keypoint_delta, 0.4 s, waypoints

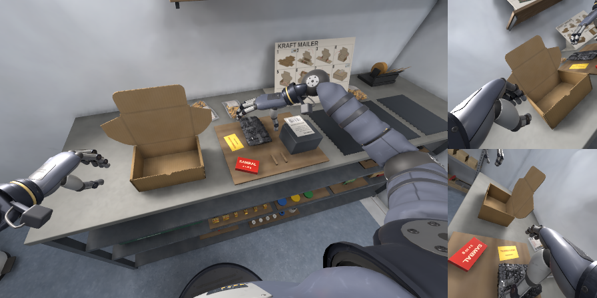R 120 436 484, -20 98 4, -96 -20 21, 96, tips 15 -25 116, 21 119 116, 4 120 117, -12 120 114, -27 114 95. L -323 395 248, 20 89 40, -6 42 -91, 29, tips 15 -24 124, 21 -68 126, 4 -69 125, -12 -70 122, -28 -72 109. Base. Head -16 50. Camera 1396, 0 77 64, 100 0 0

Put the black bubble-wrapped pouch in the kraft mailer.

R495514552533490523524518463t500500500i500500500m500500500r500500500l500502498 L500500500500498504500502496t500500500i501500500r500499500l500499500 B500500500 E500500
